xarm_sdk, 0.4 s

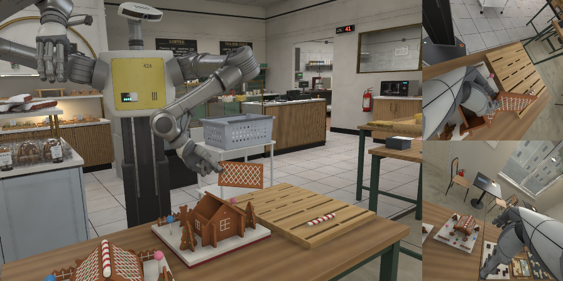R 603 -201 1323, 0 0 -100, 100 0 0, 104, tips 9 -10 133, 25 112 135, 7 113 135, -11 113 131. L 572 221 1019, 51 70 -49, 76 -10 64, 0, tips 17 -41 134, 19 -59 135, 7 -49 67, -11 -47 60. Base. Camera 1492 -14 1298, -96 22 -19, 23 97 -4
right.set_servo_cartesian([602.5, -201.2, 1322.7, -179.9, 0.0, 90.0])
right.set_gripper_position(850)
right.move_thumb(8.8, -10.0, 133.1)
right.move_index(24.9, 112.2, 134.9)
right.move_middle(6.5, 112.7, 135.3)
right.move_ring(-11.4, 113.1, 131.3)
left.set_servo_cartesian([572.3, 220.9, 1018.8, 127.5, -35.9, 119.6])
left.set_gripper_position(0)
left.move_thumb(17.0, -40.9, 133.9)
left.move_index(18.6, -59.2, 135.3)
left.move_middle(6.9, -48.6, 67.3)
left.move_ring(-10.6, -46.6, 60.5)
base.move(0.0, 0.0, 0.0)

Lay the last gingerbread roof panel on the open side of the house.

right.set_servo_cartesian([602.6, -201.1, 1322.7, -179.9, 0.1, 90.0])
left.set_servo_cartesian([566.3, 183.6, 1012.1, 122.4, -34.0, 98.3])
left.move_thumb(18.7, -56.2, 128.4)
left.move_index(20.3, -44.3, 129.1)
left.move_middle(6.9, -48.6, 67.7)
left.move_ring(-10.6, -46.0, 60.6)
base.move(0.1, -0.1, 0.0)
